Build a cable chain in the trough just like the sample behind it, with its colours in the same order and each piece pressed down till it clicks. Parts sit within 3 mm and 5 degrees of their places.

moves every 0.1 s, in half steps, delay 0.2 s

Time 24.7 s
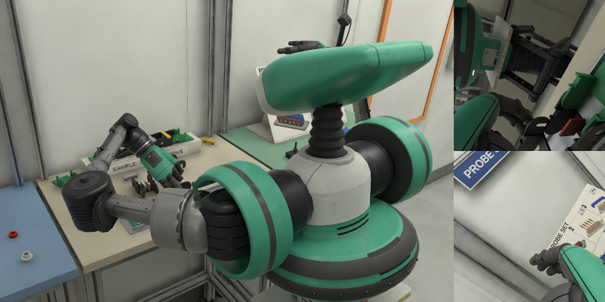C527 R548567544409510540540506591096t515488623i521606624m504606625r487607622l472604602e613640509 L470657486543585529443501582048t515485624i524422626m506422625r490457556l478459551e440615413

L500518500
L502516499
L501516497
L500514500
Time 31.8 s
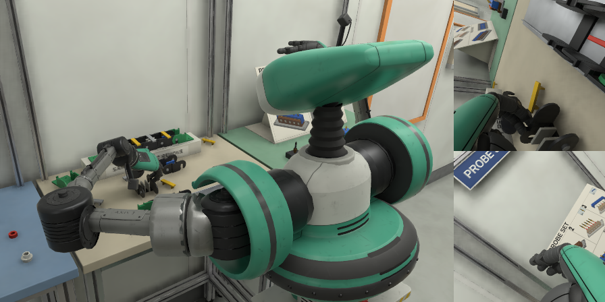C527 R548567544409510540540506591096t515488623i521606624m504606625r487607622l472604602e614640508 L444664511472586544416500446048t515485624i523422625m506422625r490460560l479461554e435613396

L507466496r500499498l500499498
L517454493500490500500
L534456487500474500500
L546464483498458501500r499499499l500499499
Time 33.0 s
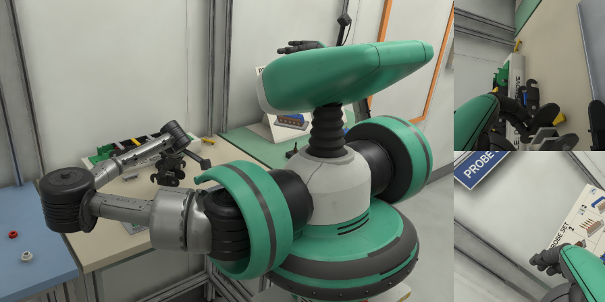C527 R548567544409510540540506591096t515488623i521606624m504606625r487607622l472604602e614640508 L463650503449585511480501402048t515485624i523422625m506422625r490457556l478459551e435606403

L542496485498440501500e535494581
L542498485498440501500e539498581
L547498485497442499500e546502580
L547502485496446500500e550496575
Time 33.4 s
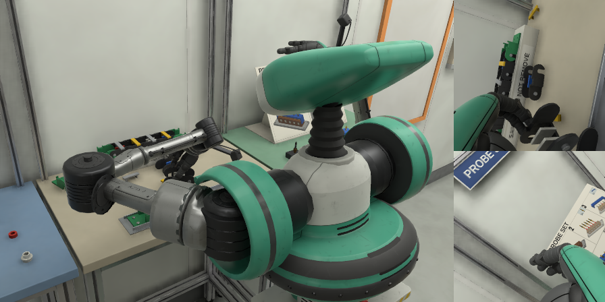C527 R548567544409510540540506591096t515488623i521606624m504606625r487607622l472604602e614639508 L472648499449585491522503402048t515485624i523422625m506422625r490457556l478459551e442605419

L546504483496454500500e548480565
L538512485498464501500e537472545
L528522489498478501500e531478533
L517520493498488501500t501471493i499516498m500515497e517484518
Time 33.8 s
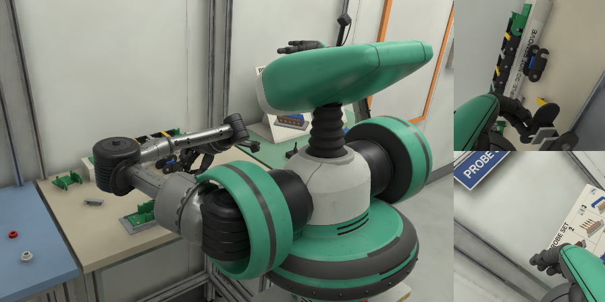C527 R548567544409510540540506591096t515488623i521606624m504606625r487607622l472604602e613640509 L481650496455585474553502415048t515485624i523422625m506422625r490457556l478459551e451602431

L507512496
L502504499499500498500
hold
hold
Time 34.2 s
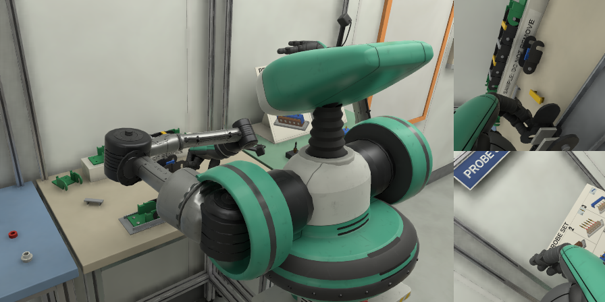C527 R548567544409510540540506591096t515488623i521606624m504606625r487607622l472604602e613640509 L483653495456585471557502418048t514485624i524422626m506422626r490457556l478459551e453600434

L500496504e504492502
L500496509502498499500e507484505
L501498506e507482505
L501504502e504486502
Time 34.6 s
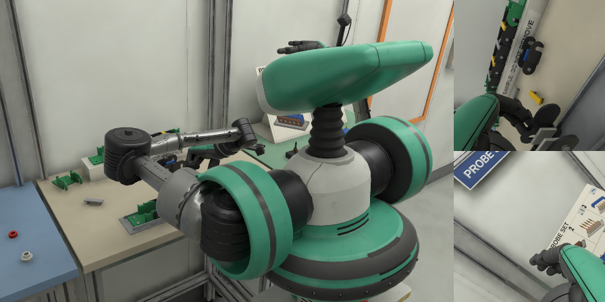C527 R548567544409510540540506591096t515488623i521606624m504606625r487607622l472604602e614640508 L483652496456585472557502418048t514485624i524422626m506422626r490457556l478459551e454599434

L500508500e504488502
L500512500e504488502
L502516499e504490502
L502518499e504492502
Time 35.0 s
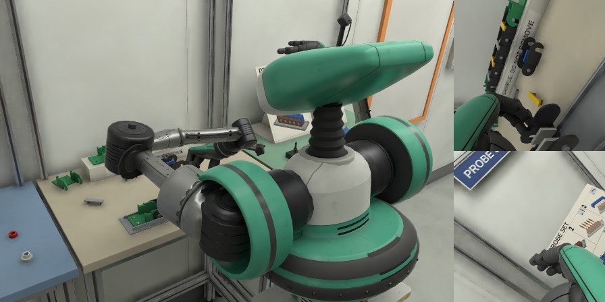C527 R548567544409510540540506591096t515488623i521606624m504606625r487607622l472604602e613640508 L483654496456585472558502418048t514485624i524422626m506422626r490457556l478459551e455596435

L500518500
L500520500
L500522500
L500520500
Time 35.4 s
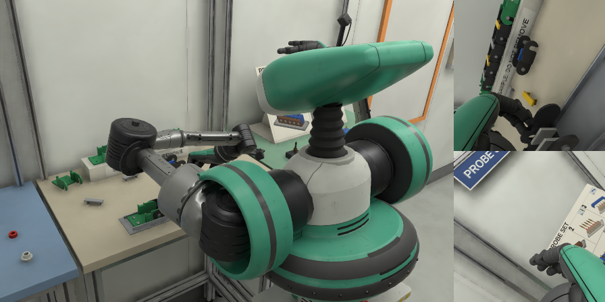C527 R548567544409510540540506591096t515488623i521606624m504606625r487607622l472604602e613640508 L483658496456585472557502418048t514485624i524422626m506422626r490457556l478459551e455596435

L499518498
L499516498
L499514498
L499514498
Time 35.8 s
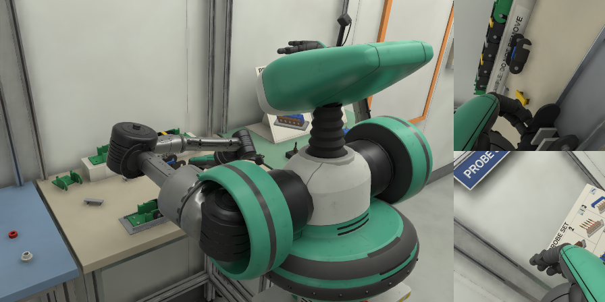C527 R548567544409510540540506591096t515488623i521606624m504606625r487607622l472604602e613640508 L483662496456585472557502418048t514485624i524422626m506422626r490457556l478459551e456598436

L499514498
Lt504471493
hold
hold
L497506499
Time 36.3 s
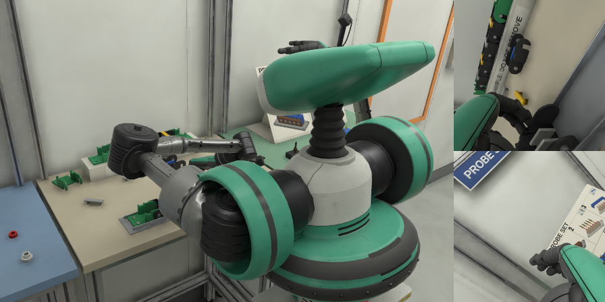C527 R548567544409510540540506591096t515488623i521606624m504606625r487607622l472604602e614640508 L483662496456585472558503418048t513485624i523422625m506422625r490457556l478459551e456598436

L497498499
L497496499
L499494498
L499494498
hold
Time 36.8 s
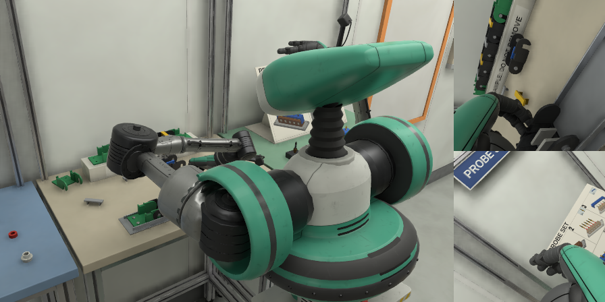C527 R548567544409510540540506591096t515488623i521606624m504606625r487607622l472604602e613640509 L483662496456585472557502418048t515485624i524422625m506422625r490457556l478459551e455598436

hold
L500500500t501484498i499507499m499507498
L500502500t499500500i499500500m500501500
Lt500501500i500499500m500499500
Lt500501500i500498500m500498500
Lt500501500i500498500m500498500
Lt500502500i500497500m500497500
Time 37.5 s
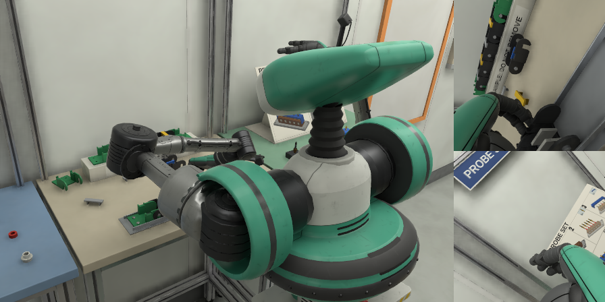C527 R548567544409510540540506591096t515488623i521606624m504606625r487607622l472604602e613640508 L483662496456585472557502418053t515488624i524420626m506420626r490457556l478459551e455598436

Lt500507500i500493500m500493500r500502504l500500502
Lt500508500i500492500m500492500l500501503
Lt500505500r500502507l501502506
Ll500501504
L498492497t500501500i500498500m500498500r500500503l500500503
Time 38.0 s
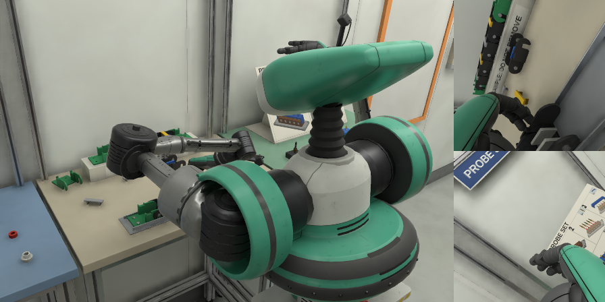C527 R548567544409510540540506591096t515488623i521606624m504606625r487607622l472604602e613640508 L483662496456585472557502418068t515495624i524412626m506413626r490459559l478459553e455598436

L493472492r500500502l500500502
L480452481503504498500r500500502e476470470
L461446460512512493500e442464427
L443448440523522487500r500500501l501500501e417470379
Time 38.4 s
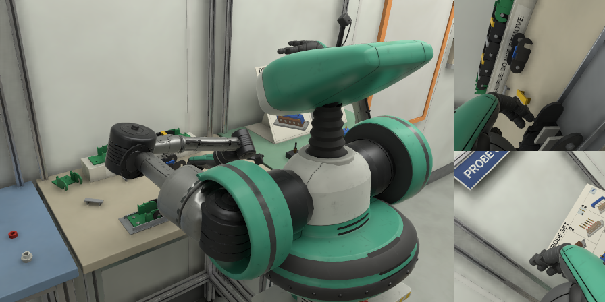C527 R548567544409510540540506591096t515488623i521606624m504606625r487607622l472604602e614640508 L482658495456586472557502418072t515497624i524410626m506410626r490459564l478460558e453595433

L434456429529528481500e412480338
L433462430529532479500e425494308
L436468433530534476500e450518287
L438472436529534474500
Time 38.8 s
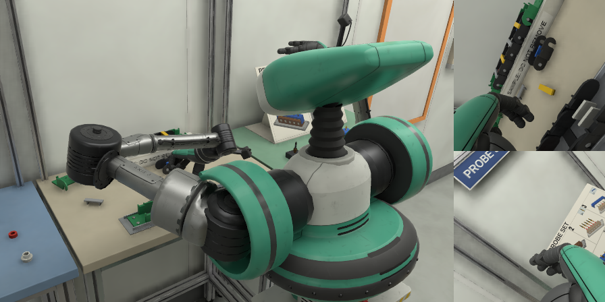C527 R548567544409510539540506591096t515488623i521606624m504606625r487607622l472604602e613640508 L471648484463593494543511411072t515497624i524410626m506410626r490459566l479460559e436591401

L439476438529534470500
L437478439528536468500
L437478442526534469500
L441478449523528471500
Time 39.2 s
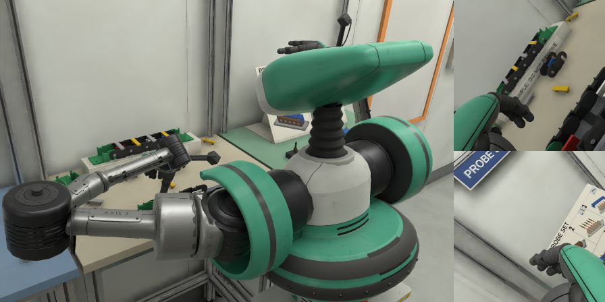C527 R548567544409510539540506591096t515488623i521606624m504606625r487607622l472604602e614640508 L459643471484597520523524406072t515497624i524410626m506410626r490459566l479460559e438601356

L444482454519526473500
L442484455517524474500e544528447
L439484454515524473500e531530466
L440484451514526471500
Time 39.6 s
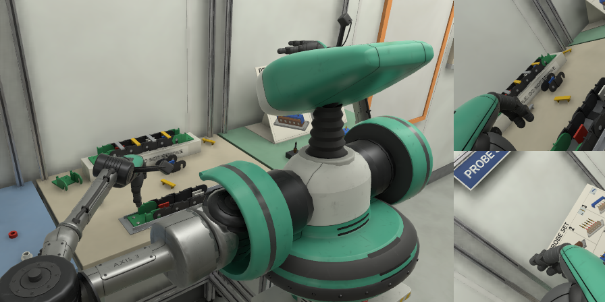C527 R548567544409510539540506591096t515488623i521606624m504606625r487607622l472604602e613640509 L449639461509593536508535407072t515497624i524410626m506410626r490459566l479460559e450607336

L438482448514528471500
L435484443512526472500
L442482448509520479500
L456486459504512486500
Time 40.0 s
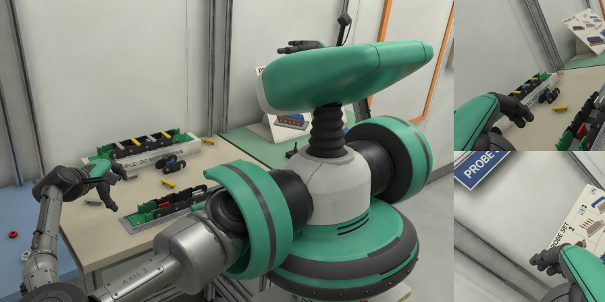C527 R548567544409510540540506591096t515488623i521606624m504606625r487607622l472604602e614640508 L437636450534585541499544410072t515497624i524410626m506410626r490459566l479460559e452611333

L473492474
L490498490499504498500
L499500498
hold
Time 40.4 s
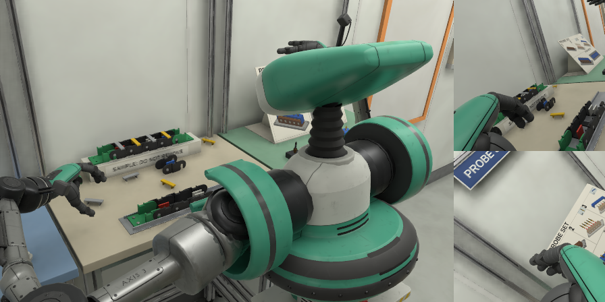C527 R548567544409510540540506591096t515488623i521606624m504606625r487607622l472604602e614640508 L430633443544580541496547412072t515497624i524410626m506410626r490459566l479460559e452611334

hold
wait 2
L498500501
hold
hold
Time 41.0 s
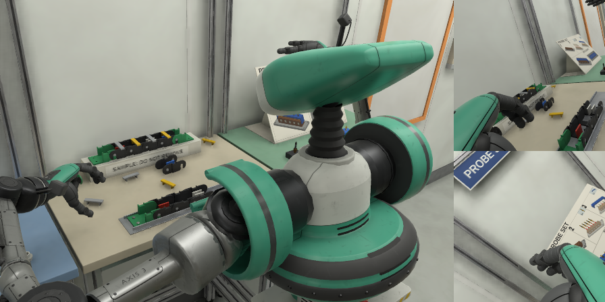C527 R548567544409510540540506591096t515488623i521606624m504606625r487607622l472604602e614640508 L430633443544580540495547412072t515497624i524410626m506410626r490459566l479460559e451611334

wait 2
Ri501500500r500489501l500498501
Ri502500500m501500500r500458494l502476507
Ri502500500m502500500r502437467l506446496
Rm502500500r503452448l507440467
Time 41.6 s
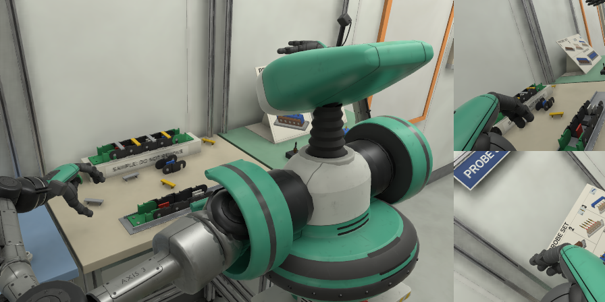C527 R548567544409510540540506591096t515488623i522605624m504606625r487598623l472602604e614640508 L429633443544580540495547412072t515497624i524410626m506410626r490459566l479460559e451611334

Rl504464455
Rl501491467
Rl500501486
Rr500500495l501500495
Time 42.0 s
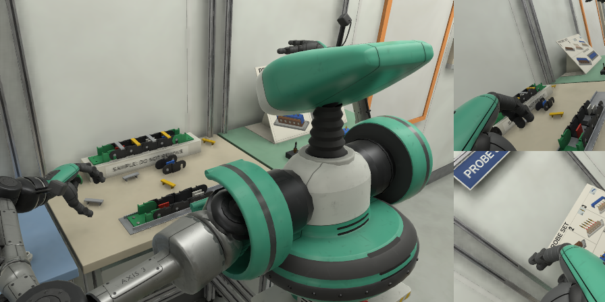C527 R548567544409510540540506591096t515488623i523606624m506606625r490540572l478537569e614640508 L429633443544580540495547412072t515497624i524410626m506410626r490459566l479460559e451611334

R498500501l501501497
R490506506498498497500r500500498
R474514515494494494500r500500499e484502504
R455524521491488489500e469502506
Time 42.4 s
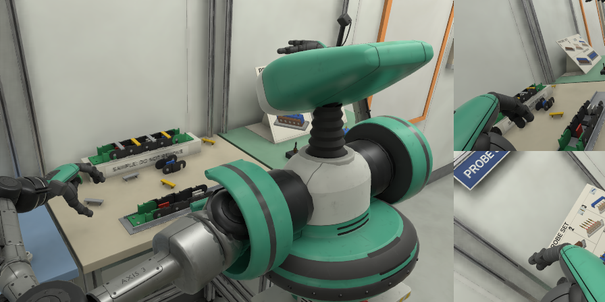C527 R548567544409510540540506591096t515488623i523606624m506606625r490540567l479538560e614640508 L429633443544580540495547412072t515497624i524410626m506410626r490459566l479460559e451611334

R433536527490482483500e458502508 L500500500
R412546527489478476500e452498509
R392558525487474473500e441496510
R370568514488468468500e432492509
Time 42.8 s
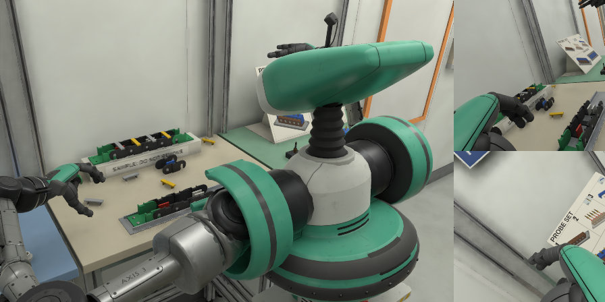C527 R536574549407522529531508595096t515488623i523606624m506606625r490540566l479539560e605640510 L430633443544580540495547412072t515497624i524410626m506410626r490459566l479460559e451611334

R349582501492464461500e422488508
R336590483495458455500e416482506
R330600464499454450500
R329606446504452447500
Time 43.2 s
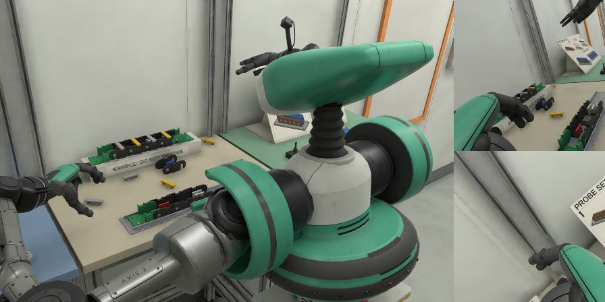C527 R512588550410543508513510599096t515488623i523606624m506606625r490540566l479539560e594638512 L430633443544580540495547412072t515497624i524410626m506410626r490459566l479460559e451611334

R336612430511452443500
R351616421519450441500e407456486
R374616420524452438500e414450482
R400612430529456437500e417446476
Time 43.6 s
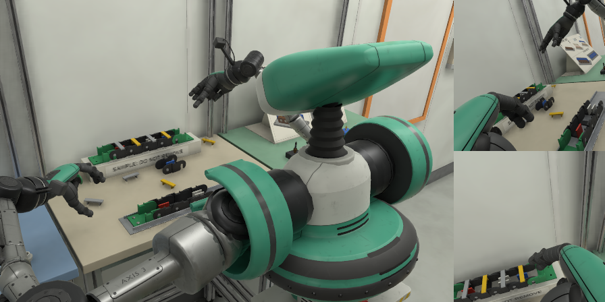C527 R474614537441578480478509597096t515488623i523606624m506606625r490540566l479539560e569629510 L429633443544580540495546412072t515497624i524410626m506410626r490459566l479460559e451611334

R424604444533460440500e421448471
R447590464536464442500e430448466
R466574485538468446500e436450465
R481552504538474450500e445452465
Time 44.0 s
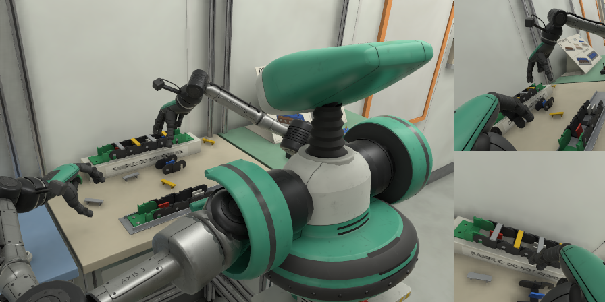C527 R457636524482597484454506589096t515488623i523606624m506606625r490540566l479539560e556621506 L429633443544580540495547412072t515497624i524410626m506410626r490459566l479460559e451611334

R492534518539480455500e454458464
R500514528535484461500e460462466
R504498532532490468500e469466469
R506490531529492474500e477472476
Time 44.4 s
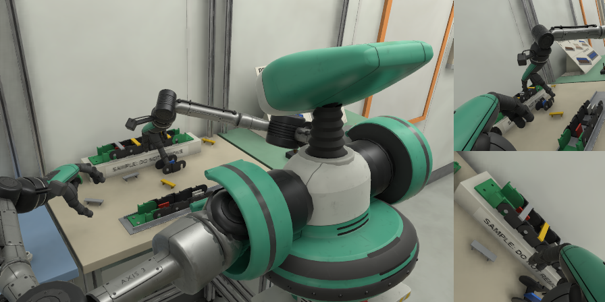C527 R454648526523596514438503578096t515488623i523606624m506606625r490540566l479539560e542609497 L429633443544580540495547412072t515497624i524410626m506410626r490459566l479460559e451611334

R506486527523494480500e482480480
R505486520515498487500e487486485
R501490511509500492500
hold
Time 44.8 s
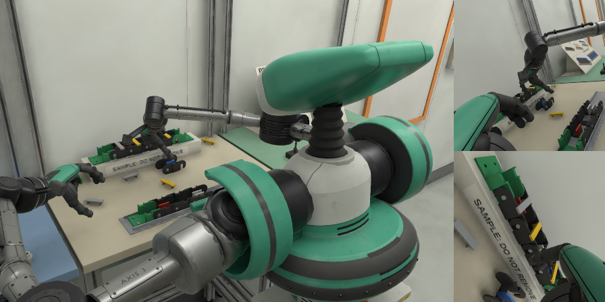C527 R455646533539586533434501575096t515488623i523606624m506606625r490540566l479539560e538604492 L429633443544580540495547412072t515497624i524410626m506410626r490459566l479460559e451611334

R500498500
hold
hold
hold
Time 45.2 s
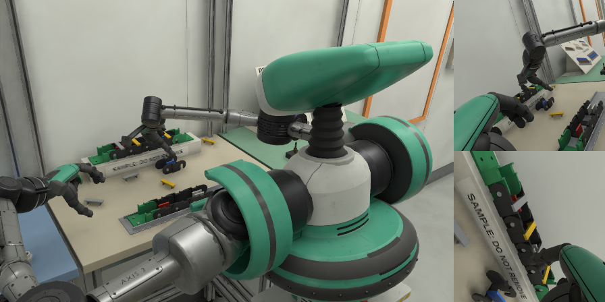C527 R456645534540584535434500575096t515488623i523606624m506606625r490540566l479539560e537604491 L429633443544580540495547412072t515497624i524410626m506410626r490459566l479460559e451611334

hold
R508514507
R519528512500498500500
R524540518
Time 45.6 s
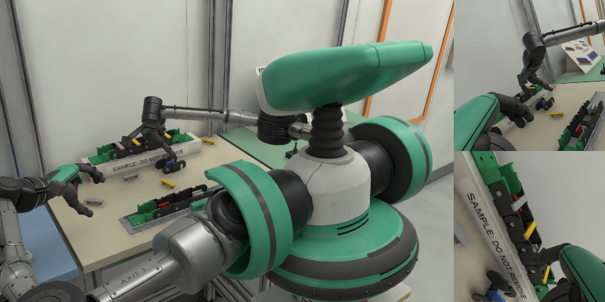C527 R456646534540584535434500575096t515488623i523606624m506606625r490540566l479539560e538604492 L429633443544580540495547412072t515497624i524410626m506410626r490459566l479460559e451611334

R529544523
R529546523
R525542520
R521538516
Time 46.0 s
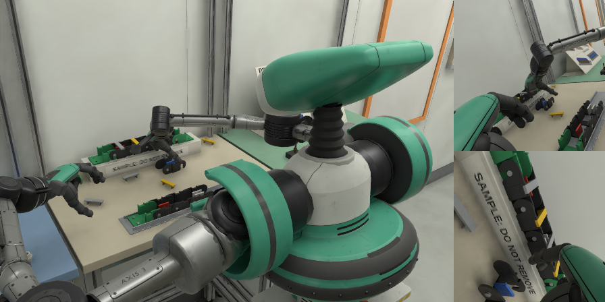C527 R462655539540584536434500575096t515488623i523606624m506606625r490540566l479539560e544609499 L429633443544580540495547412072t515497624i524410626m506410626r490459566l479460559e451611334

R517532513
R512524509
R509516508
R506510506
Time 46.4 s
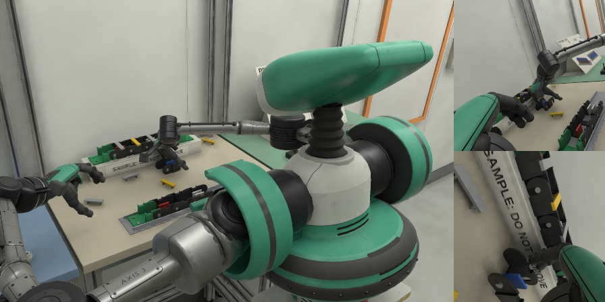C527 R465662541540584536433500575096t515488623i523606624m506605626r490540566l479539560e547613501 L429633443544580540495547412072t515497624i524410626m506410626r490459566l479460559e451611334

hold
Rm500503499
Ri501500500
Rt500503501i501495502m500499500
R499500503t500508501i500496501m500493499
